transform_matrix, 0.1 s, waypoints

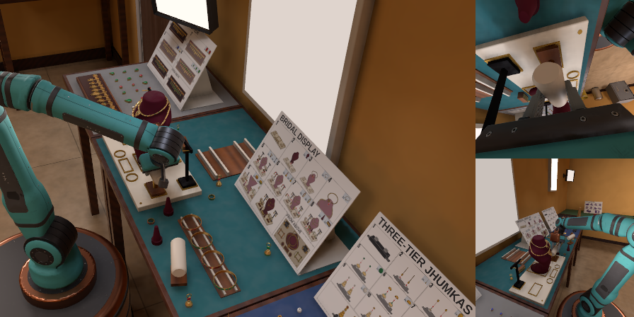R 413 17 102, -18 54 -82, -94 -34 -2, 39. Camera 473 -1267 1125, 12 79 -60, 99 -11 6
matrix: 0.290 -0.940 -0.182 0.413 -0.769 -0.342 0.541 0.017 -0.570 -0.016 -0.821 0.102; gripper: 0.039

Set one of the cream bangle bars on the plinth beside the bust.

matrix: 0.288 -0.937 -0.196 0.414 -0.770 -0.349 0.535 0.017 -0.569 -0.003 -0.822 0.101; gripper: 0.054
